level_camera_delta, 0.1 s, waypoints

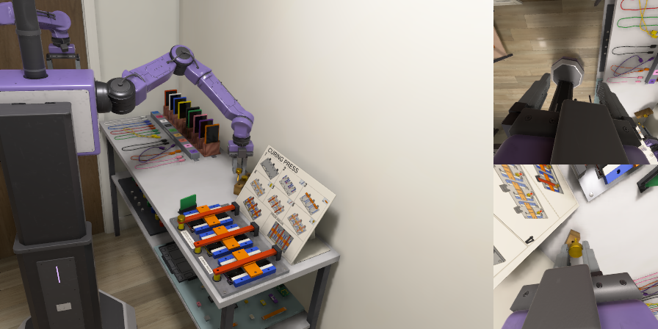R 38 805 1426, 1 100 0, -98 1 -18, 26. L -718 549 1673, 0 100 0, 95 0 32, 94. Base. Camera 923, 4 48 88, 100 -9 0

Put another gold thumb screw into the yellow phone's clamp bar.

R475496422499434500474 L500500500500500500500 B500500500
